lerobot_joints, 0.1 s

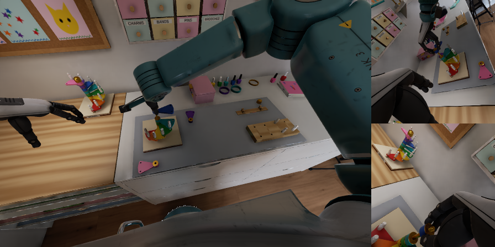R joints 117 6 -116 101 63 -64 95, 501 29 181, 6 -4 -100, 98 17 5, 16, tips 15 30 124, 24 61 126, 7 60 126. L joints 73 81 -57 118 104 -66 -21, 416 304 231, 0 0 -100, -58 82 0, 96, tips 15 12 123, 21 -106 124, 4 -106 125. Torso joints 338. Base. Head -12 52. Camera 131 -16 536, 60 -13 -79, -21 -98 0
{"right_j1.pos": 116.7, "right_j2.pos": 6.4, "right_j3.pos": -115.6, "right_j4.pos": 101.2, "right_j5.pos": 63.1, "right_j6.pos": -64.5, "right_j7.pos": 95.2, "right_grip.pos": 16, "right_thumb_x.pos": 15.5, "right_thumb_y.pos": 29.7, "right_thumb_z.pos": 124.1, "right_index_x.pos": 23.9, "right_index_y.pos": 61.3, "right_index_z.pos": 125.9, "right_middle_x.pos": 6.6, "right_middle_y.pos": 59.6, "right_middle_z.pos": 125.7, "left_j1.pos": 72.6, "left_j2.pos": 80.8, "left_j3.pos": -56.7, "left_j4.pos": 117.6, "left_j5.pos": 103.8, "left_j6.pos": -65.7, "left_j7.pos": -20.5, "left_grip.pos": 100, "left_thumb_x.pos": 15.2, "left_thumb_y.pos": 12.0, "left_thumb_z.pos": 123.1, "left_index_x.pos": 21.2, "left_index_y.pos": -105.7, "left_index_z.pos": 124.2, "left_middle_x.pos": 4.1, "left_middle_y.pos": -106.2, "left_middle_z.pos": 125.3, "t1.pos": 337.5, "forward.pos": 0.0, "left.pos": 0.0, "turn_left.pos": 0.0, "pan.pos": -12.0, "tilt.pos": 51.9}

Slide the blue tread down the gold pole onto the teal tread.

{"right_j1.pos": 114.3, "right_j2.pos": 5.9, "right_j3.pos": -117.3, "right_j4.pos": 101.1, "right_j5.pos": 59.7, "right_j6.pos": -63.4, "right_j7.pos": 97.8, "right_grip.pos": 1, "right_thumb_x.pos": 16.2, "right_thumb_y.pos": 37.7, "right_thumb_z.pos": 122.1, "right_index_x.pos": 22.8, "right_index_y.pos": 55.8, "right_index_z.pos": 123.5, "right_middle_x.pos": 6.5, "right_middle_y.pos": 57.2, "right_middle_z.pos": 124.9, "left_j1.pos": 72.5, "left_j2.pos": 80.9, "left_j3.pos": -56.8, "left_j4.pos": 117.6, "left_j5.pos": 103.8, "left_j6.pos": -65.6, "left_j7.pos": -20.6, "left_grip.pos": 100, "left_thumb_x.pos": 15.2, "left_thumb_y.pos": 12.0, "left_thumb_z.pos": 123.1, "left_index_x.pos": 21.2, "left_index_y.pos": -105.7, "left_index_z.pos": 124.2, "left_middle_x.pos": 4.1, "left_middle_y.pos": -106.2, "left_middle_z.pos": 125.3, "t1.pos": 338.6, "forward.pos": 0.1, "left.pos": 0.1, "turn_left.pos": 0.0, "pan.pos": -11.9, "tilt.pos": 51.9}
